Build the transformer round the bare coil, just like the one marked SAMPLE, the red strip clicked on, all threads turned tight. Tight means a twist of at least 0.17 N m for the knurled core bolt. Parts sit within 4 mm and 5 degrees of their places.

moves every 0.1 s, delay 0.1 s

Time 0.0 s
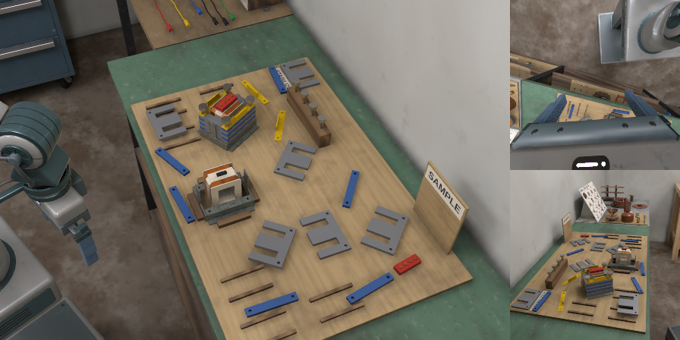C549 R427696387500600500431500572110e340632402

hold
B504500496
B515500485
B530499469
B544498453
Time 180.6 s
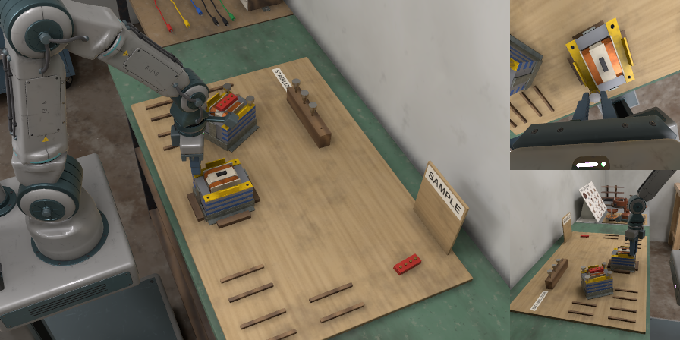C549 R467755477500600500494500400020e416632444

R499501500500561500500
R499501500501564500500
R499501500501565500500
R500501500500565501500
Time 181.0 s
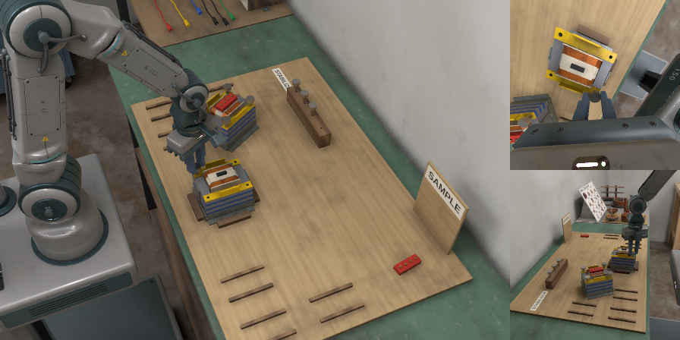C549 R467755477500600500420501439020e415632445

R500501500500565501500
R500501500500565501500
R500501500500565500500
R499501500500565500500
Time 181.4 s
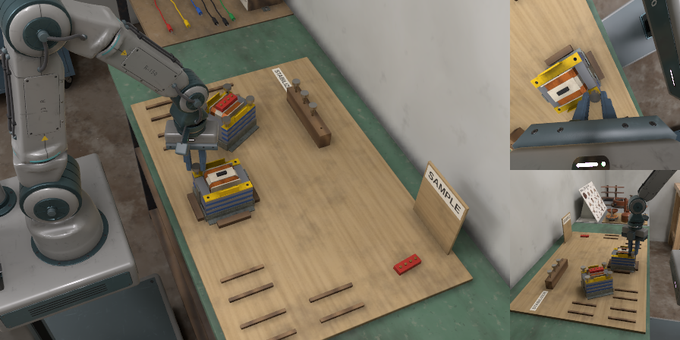C549 R467755477500600500403500524020e415632445

R499501500501565500500
R500501500501565500500
R500501500500565501500
R499501500500565501500
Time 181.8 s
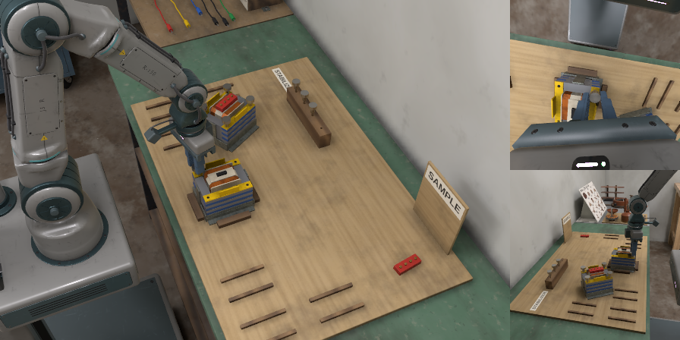C549 R467755477501600500459500591020e415632446

R499501500501565501500
R499501500501565500500
R500501500501565501500
R500501500501565501500
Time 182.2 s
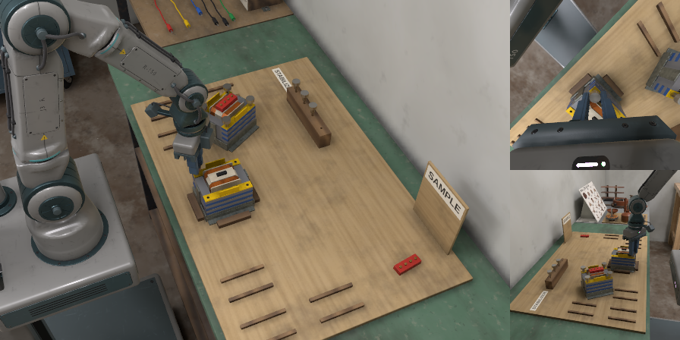C549 R467756477500600500546500589020e415632446

R500501500500565500500
R500500500500564500500
R499500500500564500500
R499500500501564500500
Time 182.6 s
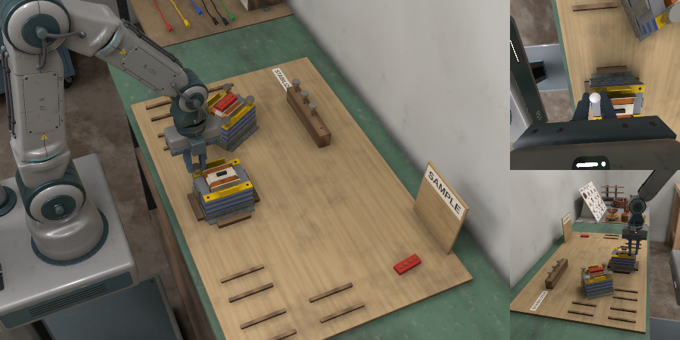C549 R467756477500600500598500519020e414632447

R499500500501565500500
R499500500500561501500
R499500500500539501500
R499500500500516500500
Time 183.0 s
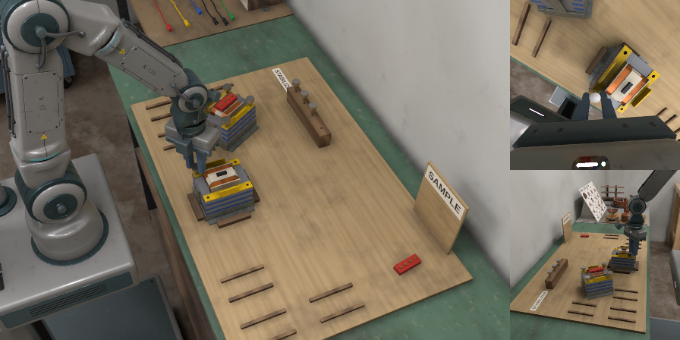C549 R467756477500600500583500445020e414632447

hold
hold
hold
R500500500500475500510
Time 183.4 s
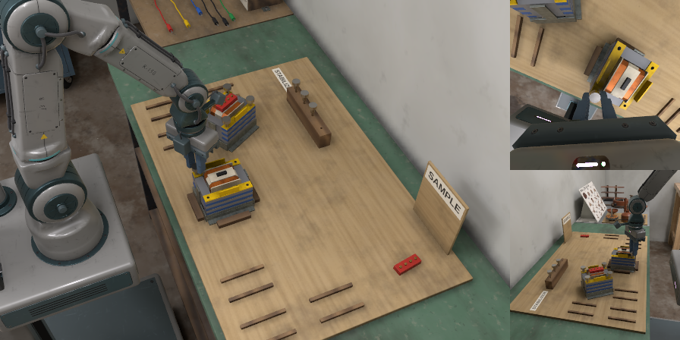C549 R467756477500600500582500442020e414632447

R500500500500450500508
R500500500500436500500
R500500500500435500500
R500500500500435500500
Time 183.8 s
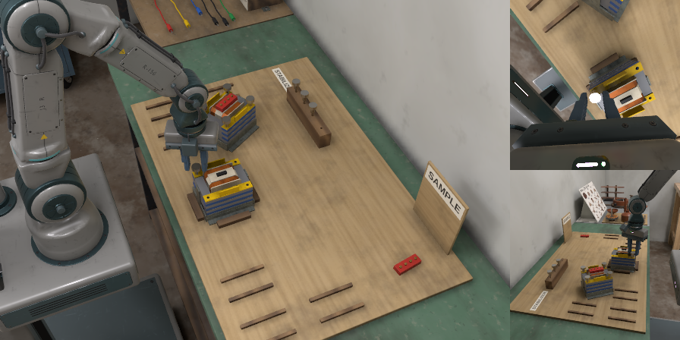C549 R467756477500600500599500516028e414632447

R500500500500436500500
R500500500500436500500
R500500500500436499500
R500500500500436499500
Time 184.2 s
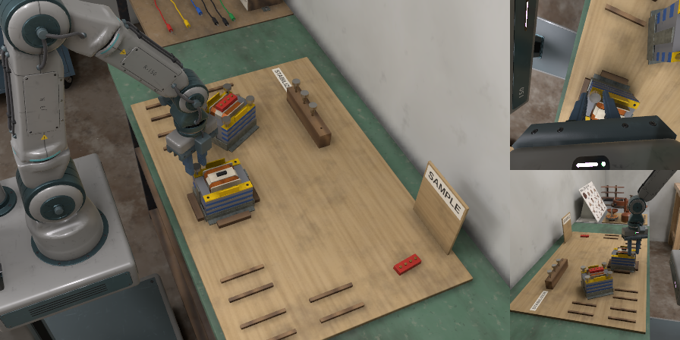C549 R467756477500600500549500587028e415632447

R500500499499436500500
R500500500499435500500
R500500500500435500500
R500500500500436500500
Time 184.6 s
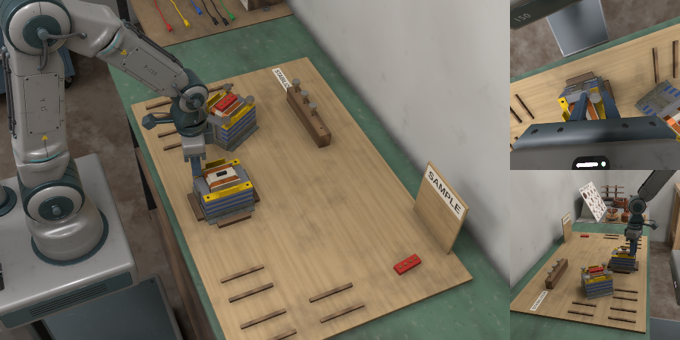C549 R467756477500600500462500592028e415632446

R500500499500436500500
R500500500500436500500
R500500500500436500500
R500500500500435499500
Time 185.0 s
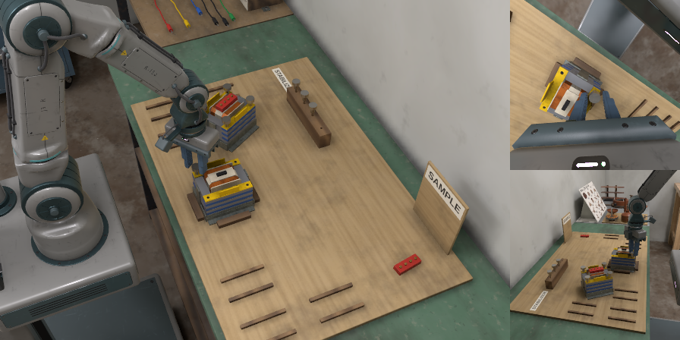C549 R467756477500600500404500528028e415632446

R500500500500435499500
R500500500500436500500
R500500500500436500500
R500500500500436500500
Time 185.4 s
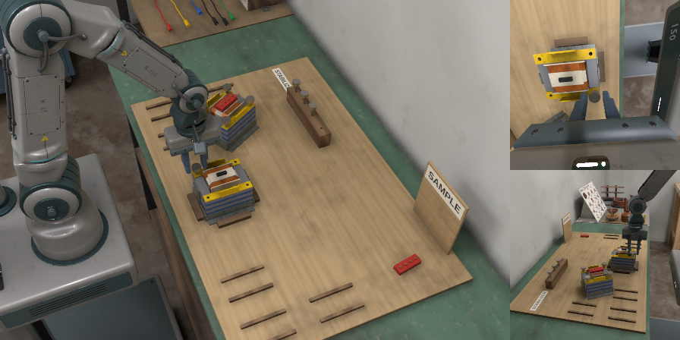C549 R467756477500600500418500442028e416632445

R500500500500436499500
R500500500500436499500
R500500500500444500484
R500500499500485500500
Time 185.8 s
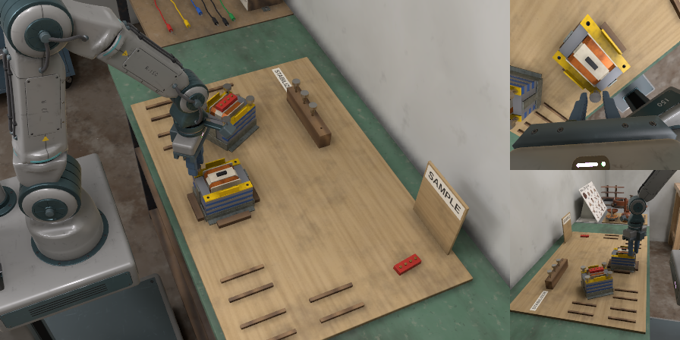C549 R467756477500600500490500400023e416632445

R500500500500531500500
R500500500500558500500
R500500500500564500500
R500500500500565500500
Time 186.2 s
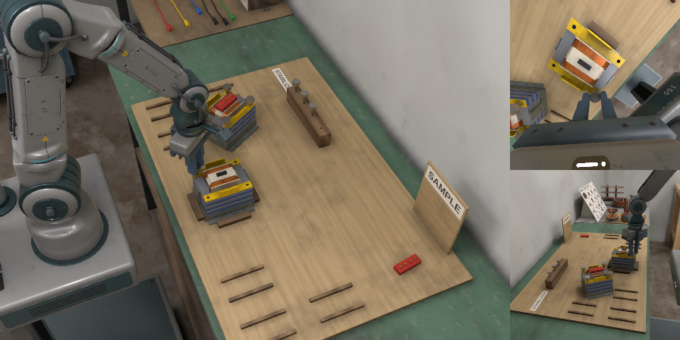C549 R467756477500600500436500423020e416632445

R500500500500565500500
R500500499500565500500
R500500499500564500500
R500500499501564500500
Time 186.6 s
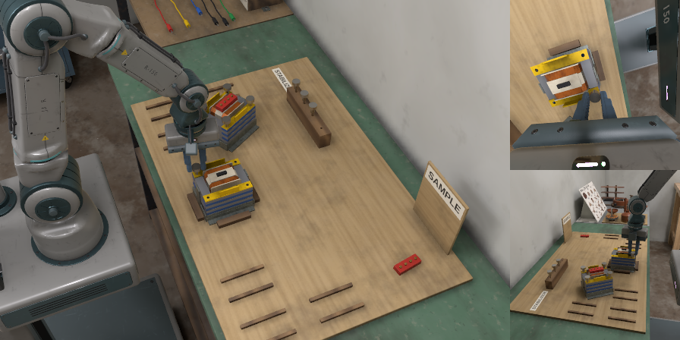C549 R467756477500600500400500503020e415632446

R500499499501564500500
R499499499500565501500
R499499499500565501500
R499499499500564501500
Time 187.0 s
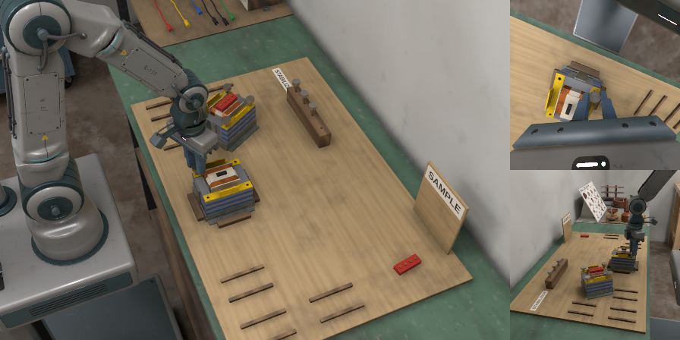C549 R467756477500600500440500580020e415632446

R499499500500564500500
R499499500501564501500
R499499500501565501500
R499499500500564500500
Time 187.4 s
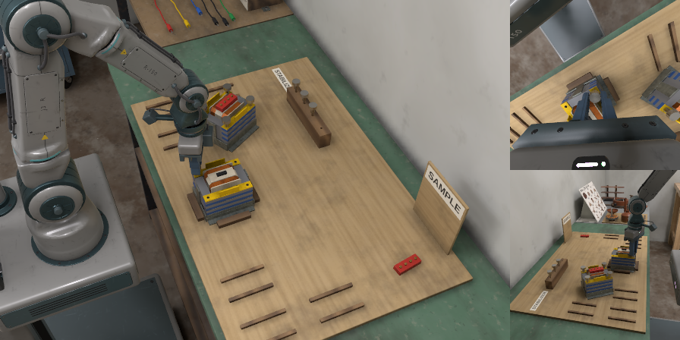C549 R467756477500600500525500597020e415632447

R499499500500564500500
R499499500500564500500
R499499500501565501500
R499499500501565500500
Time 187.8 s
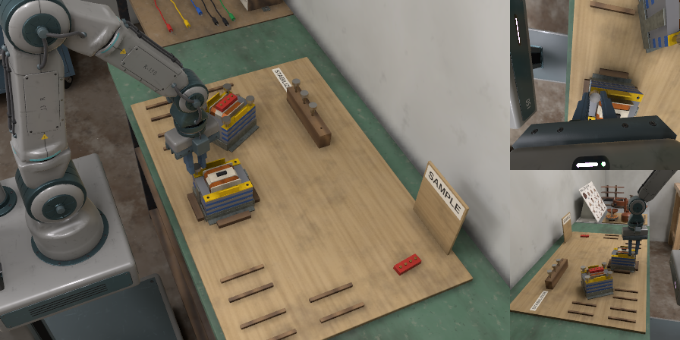C549 R467756477500600500591500541020e415632447

R499499500500564500500
R499499500500564500500
R500499500500560500500
R500499500500540500500
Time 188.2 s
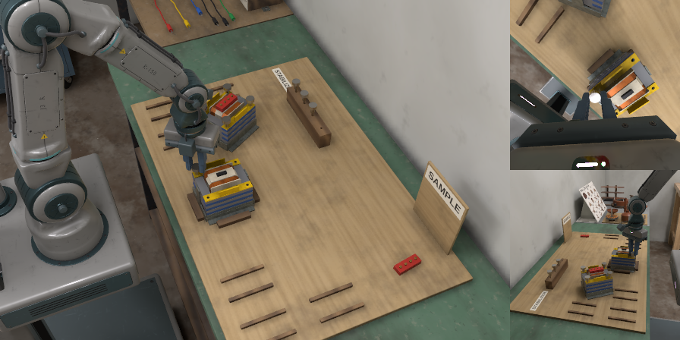C549 R467756477500600499590500455020e414632448

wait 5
R500498500
hold
hold
R500498500500476500510
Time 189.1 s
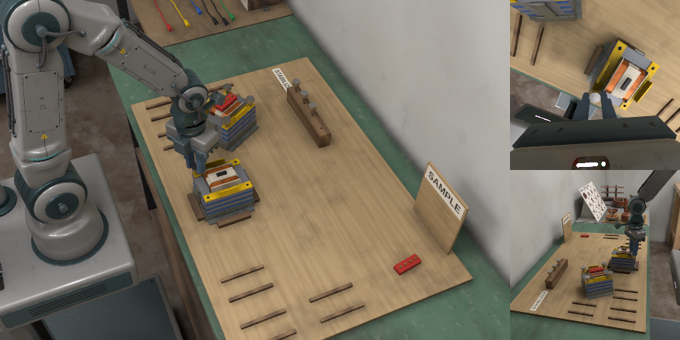C549 R467756477500600499582500443020e414632448

R500498500500451500508
R500498500500437500500
R500500500500435500500
R500500500500435500500
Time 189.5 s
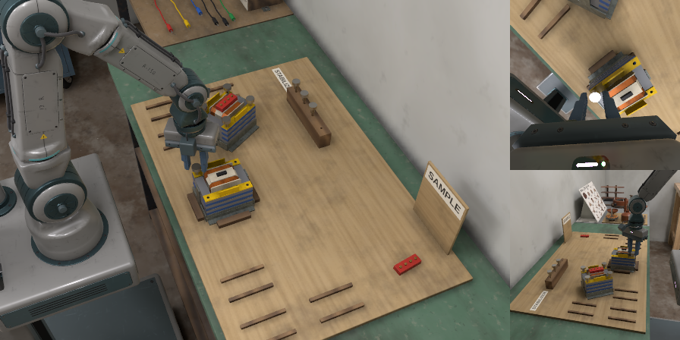C549 R467755477500600500600500505028e414632447

R500500500500436500500
R500500500500436500500
R500501500500436500500
R500500500500435500500
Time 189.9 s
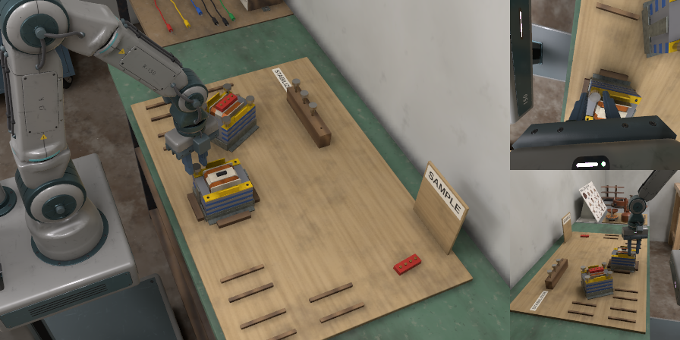C549 R467755477500600500558500581028e414632447

R499500500499435500500
R500500500499436500500
R500500500500436500500
R500500499500436500500
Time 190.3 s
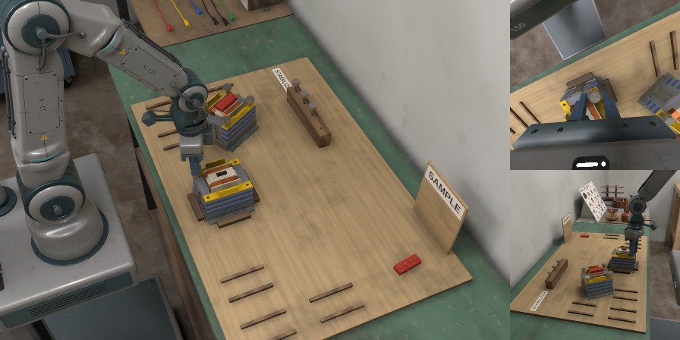C549 R467756477500600500473500596028e415632446

R500500499500436499500
R500500500500436499500
R500500500500435500500
R500499500500435500500
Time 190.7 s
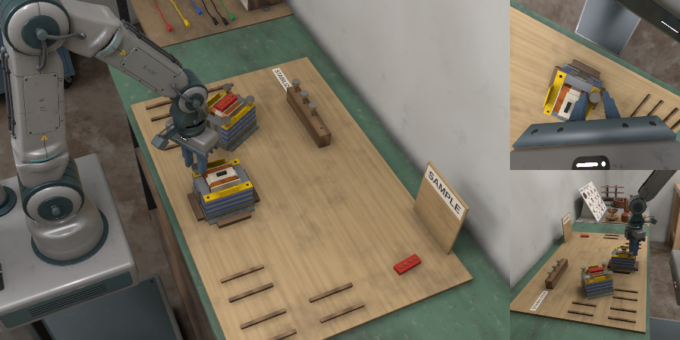C549 R467756477500600500408500539028e415632446

R500500500500436500500
R500500500500436500500
R500500500499436499500
R500500500500435499500
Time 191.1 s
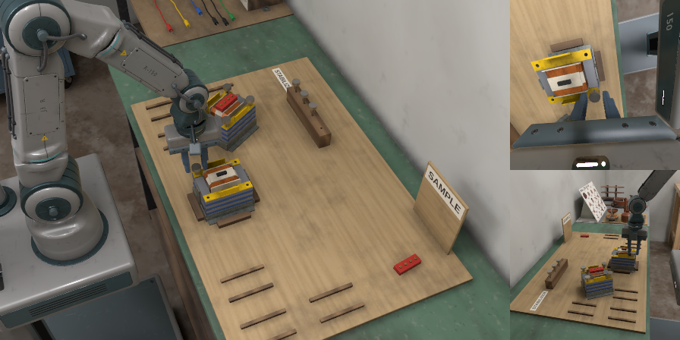C549 R467756477499600500412500452028e415632445

R500500500500436500500
R500500500500436500500
R500500500500444500484
R500499500500485500500
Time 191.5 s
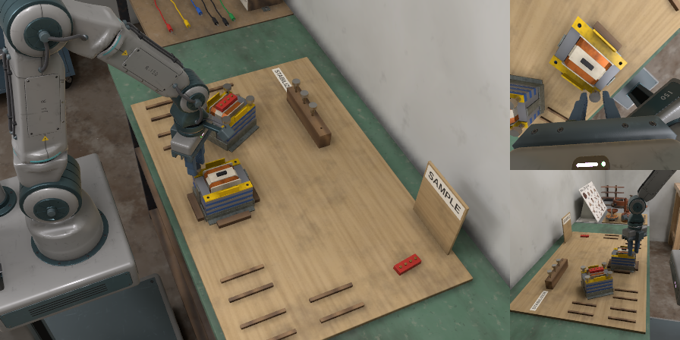C549 R467756477500600500482500402028e416632445

R500500500500531500500
R501500500500559500500
R501500499500565500500
R500500499500565500500
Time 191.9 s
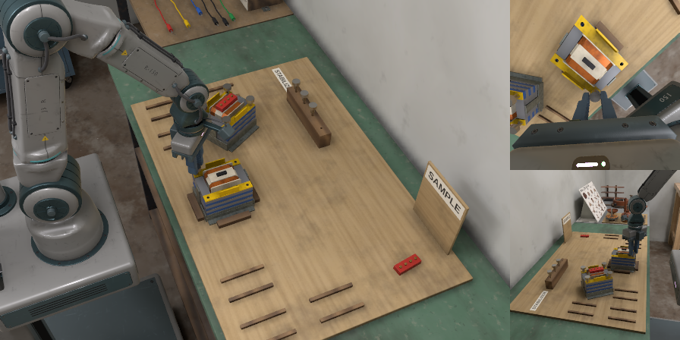C549 R467756477500600500444500417020e415632445

R500500499500564500500
R500499499500564500500
R500499499500564500500
R500499499500565500500
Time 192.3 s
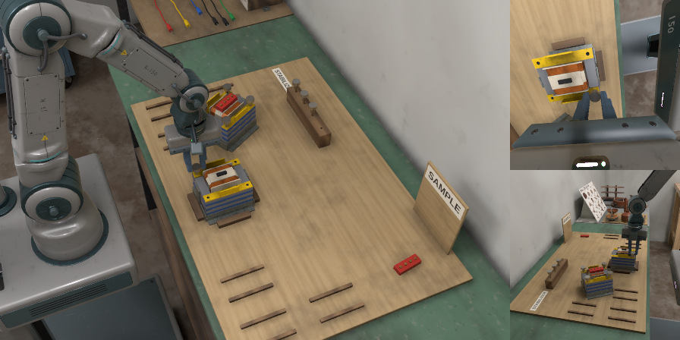C549 R467756477500600500400500491020e415632446

R500499499500565500500
R499499499500564501500
R499499499500564501500
R499499499500564501500
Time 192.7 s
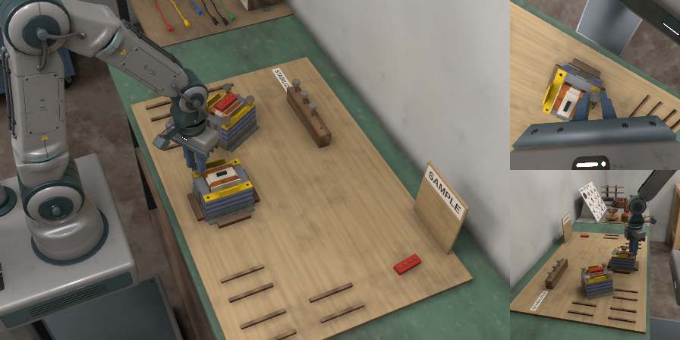C549 R467756477500600500431500573020e415632446

R499499499500564500490
R499499499500564501500
R499499499500565501500
R499499500500565501500
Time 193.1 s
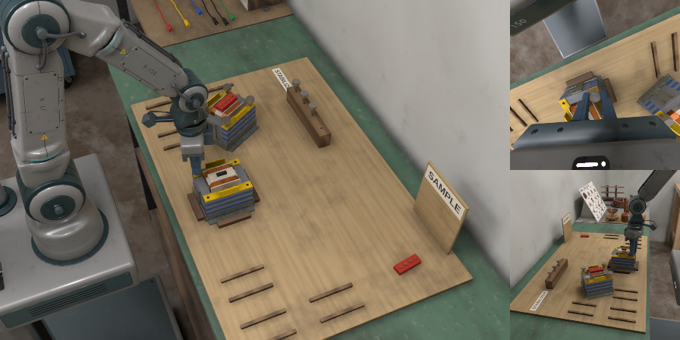C549 R467756477500600500514500599020e415632447

R499499500500565500500
R499499500500564500500
R499499500501564500500
R499499500501564500500
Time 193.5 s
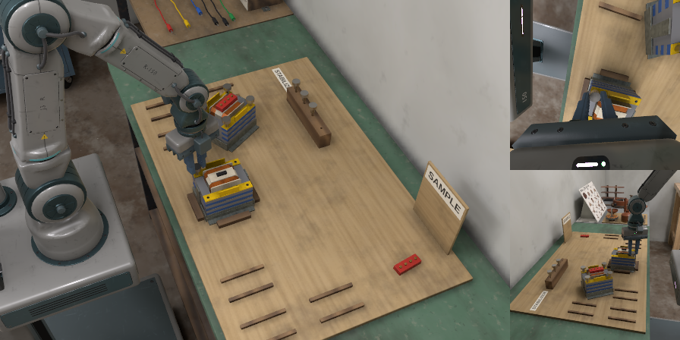C549 R467756477500600499586500551020e414632447

R499499500500565500500
R500499500500564500500
R500499500500560500500
R500499501500539500500
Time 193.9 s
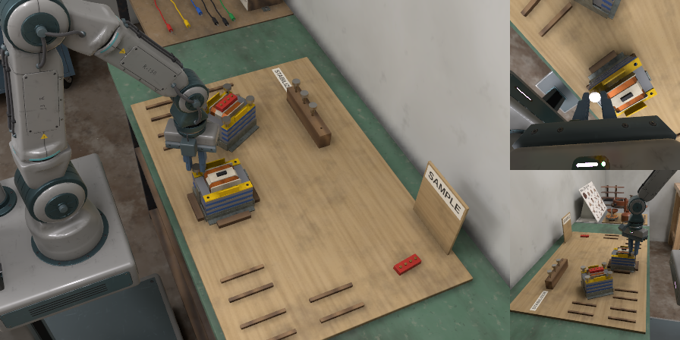C549 R467756477500600500593500464020e414632448

R500499500500517500500
hold
hold
R500499500500475500510
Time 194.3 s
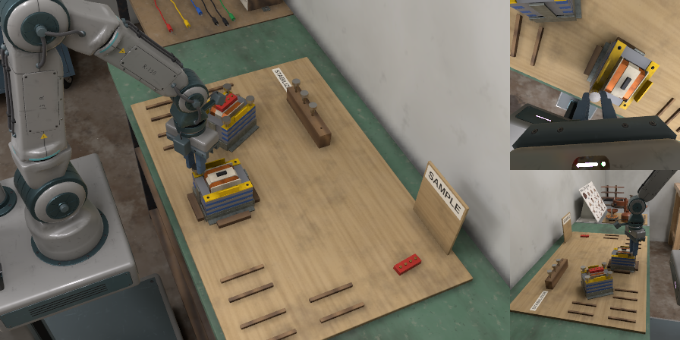C549 R467756477500600499582500443020e414632448

R500499500500450500508
R500499500500436500500
R500500500500435500500
R500500500500436500500
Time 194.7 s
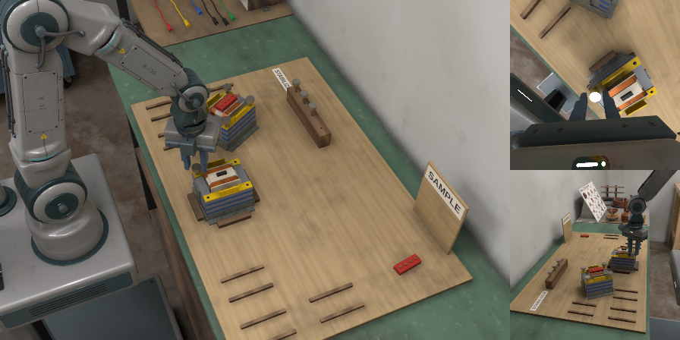C549 R467755477500600499600500505028e414632447

R500500500500436500500
R500500500500436500500
R500500500500435500500
R500500500500436500500
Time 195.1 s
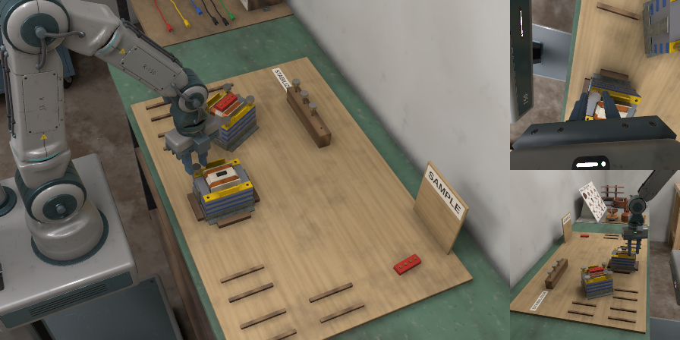C549 R467755477500600500558500581028e414632447

R500500500500436500500
R500500500500436500500
R500500500500435500500
R500500500500435500500
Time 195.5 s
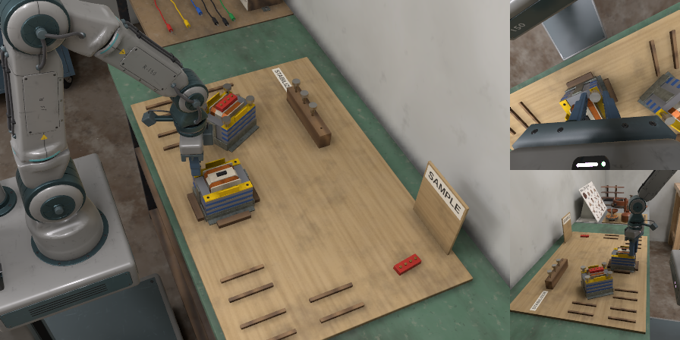C549 R467755477500600500473500596028e415632446

R500500500500436500500
R500500500500436499500
R500500500500436499500
R500500500500436499500
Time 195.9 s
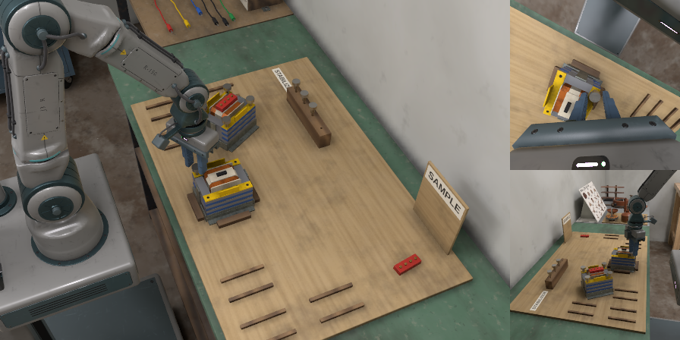C549 R467756477500600501408500539028e415632446

R500500500499436500500
R500500500499435500500
R500500499500435500500
R500500499500436500500
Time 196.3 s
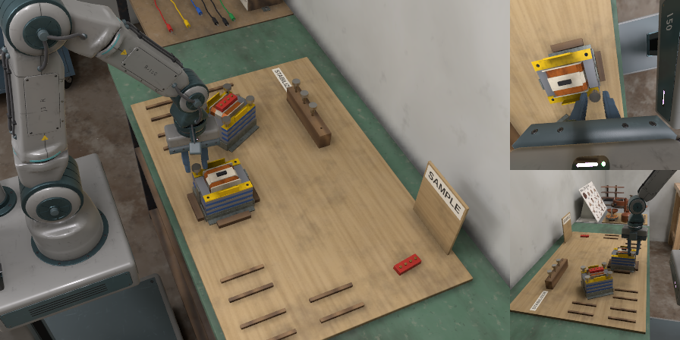C549 R467756477500600500413500451028e415632446

R500500500500436500500
R500500501500436500500
R500500500500444500484
R500499499500485499500
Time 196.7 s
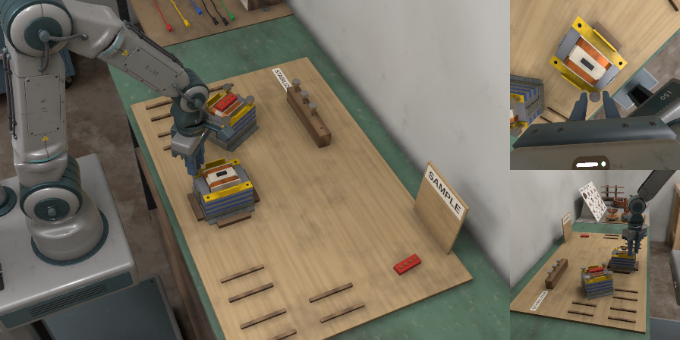C549 R467756477499600500482500402028e416632445

R500499500500531500500
R500499500500558500500
R500499500500564500500
R500499500500565500500
